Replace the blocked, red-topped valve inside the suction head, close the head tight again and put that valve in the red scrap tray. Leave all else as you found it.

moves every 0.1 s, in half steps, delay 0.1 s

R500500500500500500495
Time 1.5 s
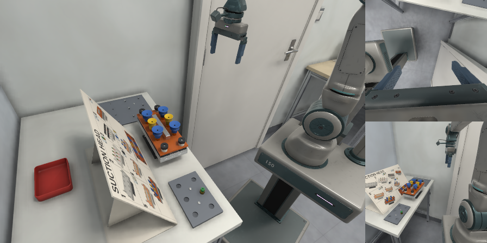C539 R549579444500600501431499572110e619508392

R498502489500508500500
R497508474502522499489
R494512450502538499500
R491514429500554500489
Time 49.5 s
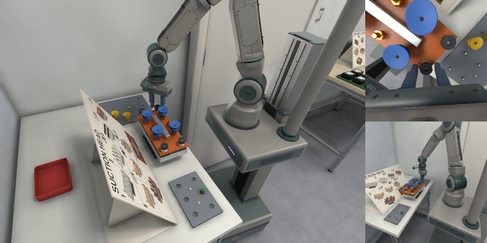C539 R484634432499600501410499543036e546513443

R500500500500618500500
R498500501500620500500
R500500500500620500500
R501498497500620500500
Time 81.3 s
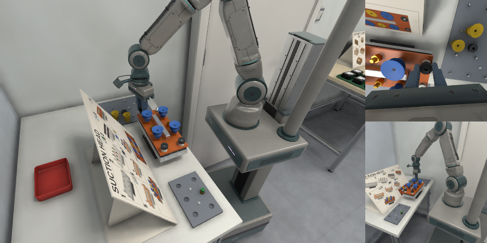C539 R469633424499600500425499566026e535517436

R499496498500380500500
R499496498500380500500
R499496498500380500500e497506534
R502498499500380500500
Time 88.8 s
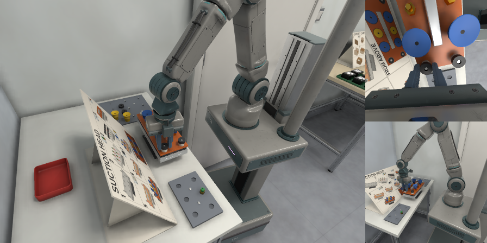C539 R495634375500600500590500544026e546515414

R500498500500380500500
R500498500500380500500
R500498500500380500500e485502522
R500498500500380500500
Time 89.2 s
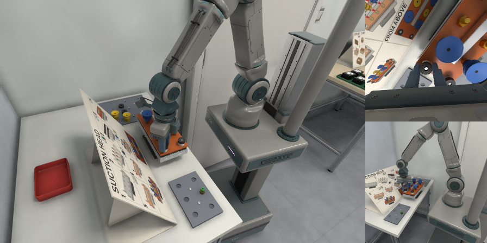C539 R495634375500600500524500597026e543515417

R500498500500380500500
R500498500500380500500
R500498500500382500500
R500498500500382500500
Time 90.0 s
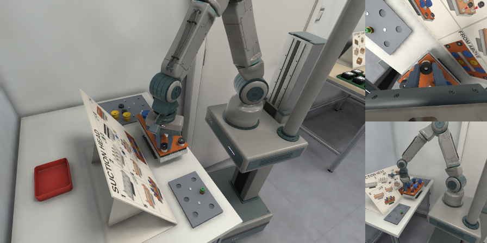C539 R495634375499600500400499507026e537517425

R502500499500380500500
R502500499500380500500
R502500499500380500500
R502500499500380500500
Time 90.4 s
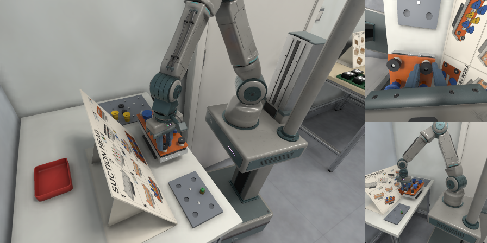C539 R495634375499600500431499428026e532519432

R502500499500382500500
R502498499500398500500
R502500499500478500500
R502500499499564498510
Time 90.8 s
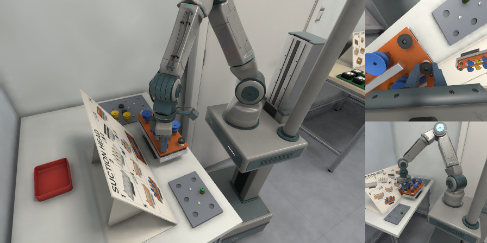C539 R495634375499600500498500400026e526523439

R502500499499610498500
R500498500502620499500e528482468
R498498501502620499500
R499500503500620500500
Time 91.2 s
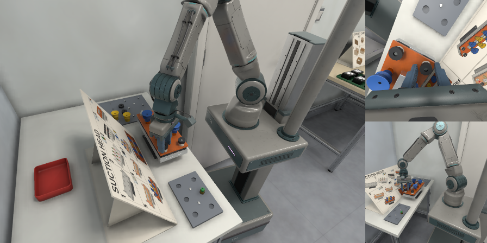C539 R495634375499600500446500416036e530520433

R499500503500620500500
R500500500500620500500
R500500500500620500500
R500500500500620500500
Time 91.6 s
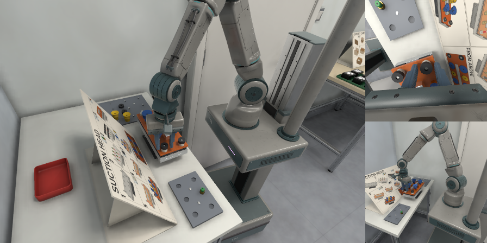C539 R495634375499600500401499487036e536517427

R500498500500618500500
R500500500500618500500
R500500500500620500500
R500500500500620500500
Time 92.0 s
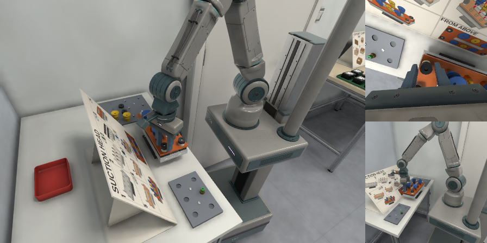C539 R495634375499600500426499567036e540516422

R500500500500620500500e509498488
R500500500500618500500
R500500500500618500500
R500498500500620500500
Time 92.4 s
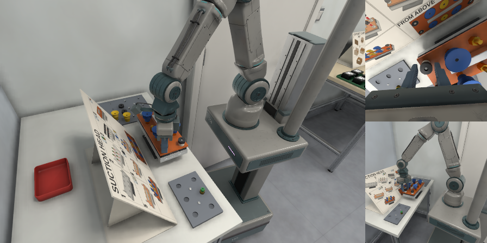C539 R495634375499600500504500600036e543515418

R500498500500620500500
R500500500500620500500
R500500500500620500500
R500500500500620500500
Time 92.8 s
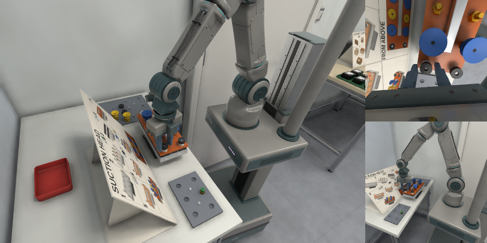C539 R495634375500600500579500561036e545515414

R501500502500618500500
R500500500500602500464
R500500500500522500500
R500500500500436500500
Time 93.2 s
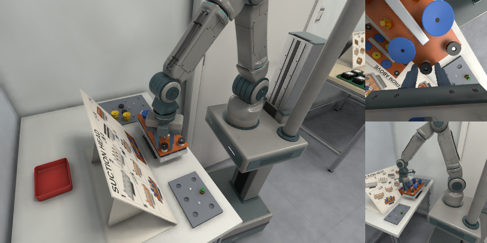C539 R495634375500600500598500483027e548515411

R500500500500390500500
R500500500500380500500
R500500500500380500500
R500500500500380500500e485500522
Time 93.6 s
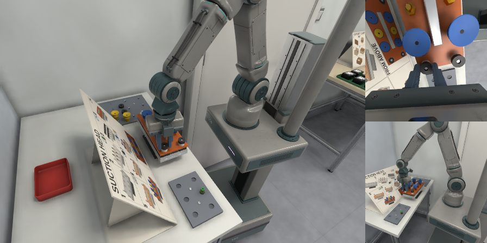C539 R495634375500600500590500544025e546515413

R500500500500380500500
R500500500500380500500
R500500500500380500500
R500500500500380500500
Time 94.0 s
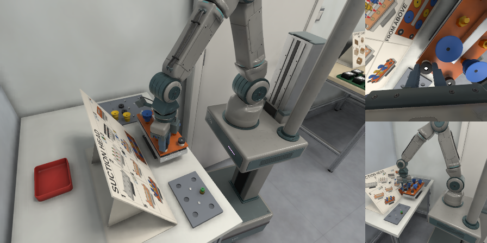C539 R495634375499600500524500597025e543515417

R500500500500380500500
R500500500500380500500
R500500500500380500500
R500500500500380500500
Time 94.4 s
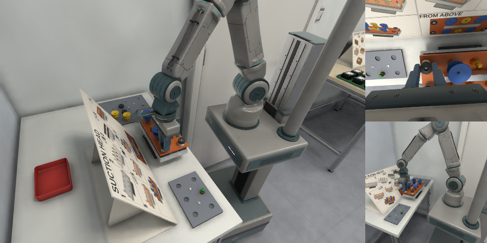C539 R495634375499600500441499581025e541516421

R502500499500382500500
R502500499500382500500e477508527
R502500499500380500500
R502500499500380500500
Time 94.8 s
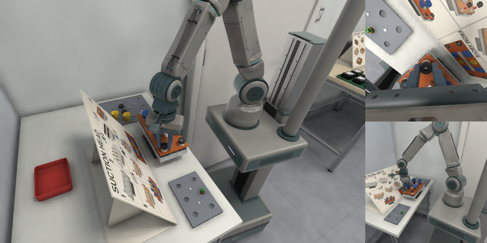C539 R495634375499600500400499507025e537517426

R502500499500380500500
R502500499500380500500
R502500499500380500500
R502500499500380500500
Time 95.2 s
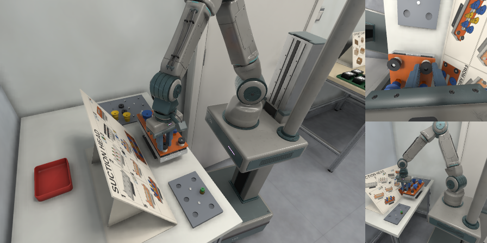C539 R495634375499600500431499428025e532519432

R502500499502380499500
R502500499502388499500
R502500499500430500500
R502500499500474500500
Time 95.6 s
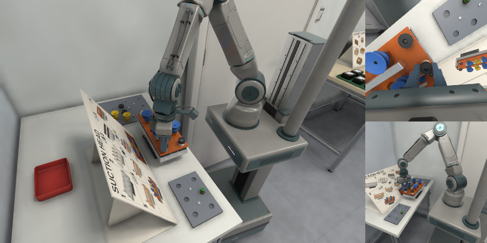C539 R495634375499600500509500400025e526523439

hold
hold
R502500499500548500510
R502500499500598500500
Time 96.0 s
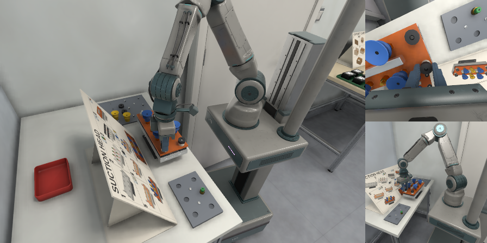C539 R495634375499600500521500402025e525524440

R500500500500620500500
R498500501500620500500
R499500503500620500500e523488473
R501500502500620500500
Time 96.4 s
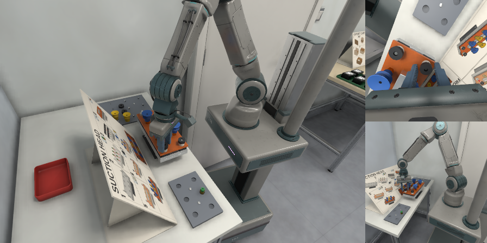C539 R495634375499600500446500416035e531519433

R500500500500620500500
R500500500500618500500
R500500500500618500500
R498500501500620500500
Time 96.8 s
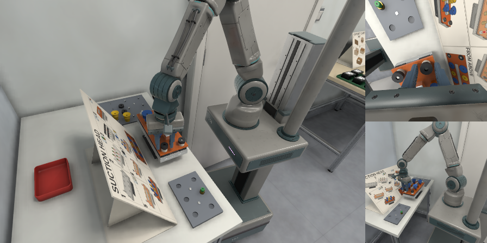C539 R495634375499600500401499487035e536517427

R500498500500620500500
R500500500500620500500
R500500500500618500500
R500500500500618500500
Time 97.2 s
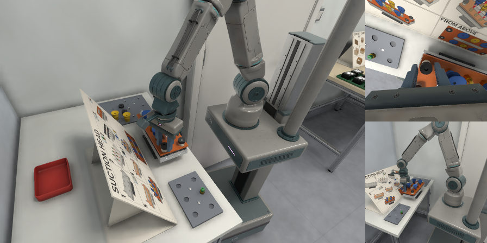C539 R495634375499600500426499568035e540516422

R500500500500620500500
R500500500500620500500
R500498500500618500500
R500498500500618500500e510498490
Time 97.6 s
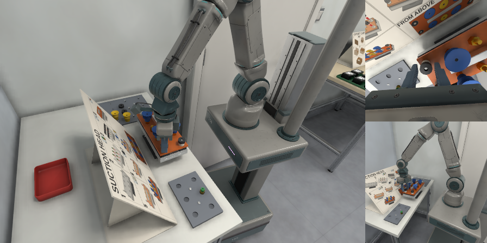C539 R495634375500600500505500600035e543515417

R500500500500620500500
R500500500500620500500
R502500499500620500500
R501500502501620502500
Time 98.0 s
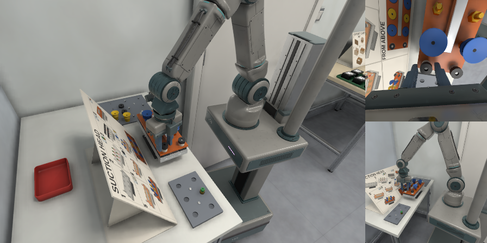C539 R495634375500600500579500561035e545515415

R499500503501620502500
R500500500500604500465
R500500500500522500500
R500500500500434500500
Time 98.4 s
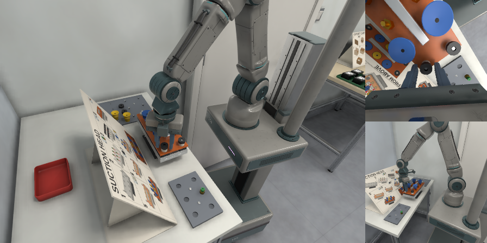C539 R495634375500600500598500482030e548515411

R500500500500388500500
R500500500500380500500
R500500500500380500500
R500500500500380500500e485502522
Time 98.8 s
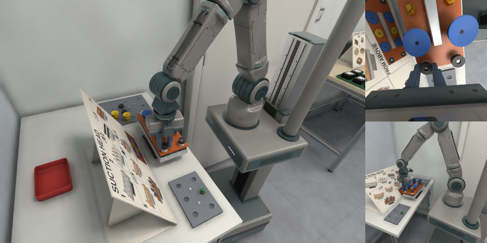C539 R495634375499600500590500544024e546515413

R500500500500380500500
R500500500500380500500
R500500500500380500500
R500500500499380498500
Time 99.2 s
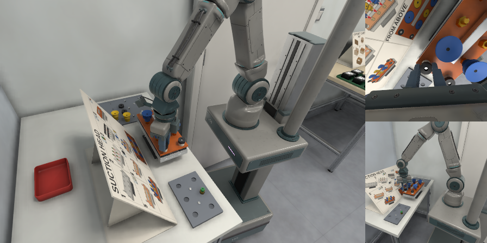C539 R495634375499600500524500597024e544515417

R502500499499380498500
R502500499500380500500
R500500500500380500500
R500500500500382500500
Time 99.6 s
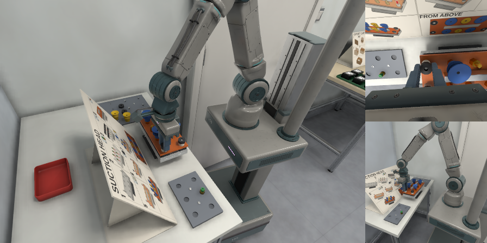C539 R495634375499600500441499581024e541516421

R500500500500382500500
R500500500500380500500e478506526
R500500500500380500500
R500500500500380500500
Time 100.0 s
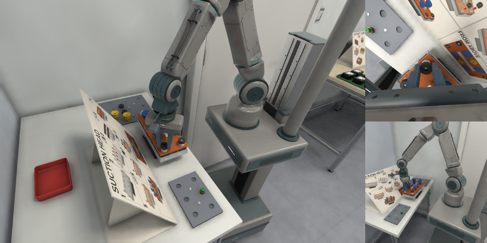C539 R495634375499600500400499507024e537517425

R500500500500380500500
R500500500500380500500
R500500500500380500500
R500500500500382500500
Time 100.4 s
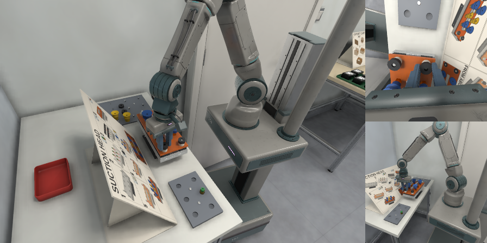C539 R495634375499600500431500428024e533519431

R500500500500382500500e464522542
R500500500500388500500
R500500500499428498500
hold
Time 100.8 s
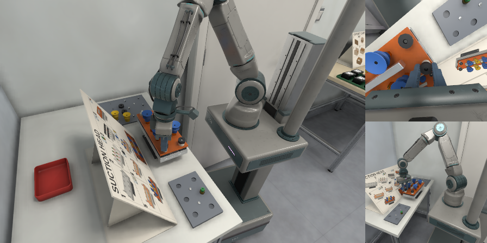C539 R495634375499600501509501400024e526523439

R500500500500496500500
hold
R500500500500508500511
R500500500500550500500
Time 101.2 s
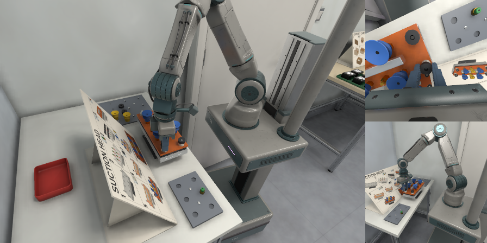C539 R495634375499600500521501402024e524524440

R500500500500592500500
R502500499500614500500
R500500500500620500500
R500500500500620500500
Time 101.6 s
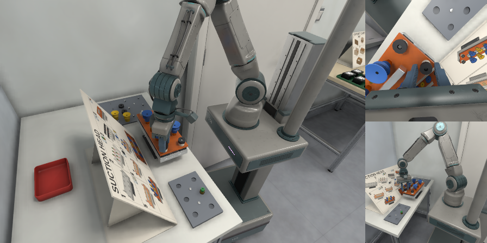C539 R495634375499600500466500406035e529521435

R500500500500620500500
R501500502500620500500
R500498500500620500500
R500498500500618500500
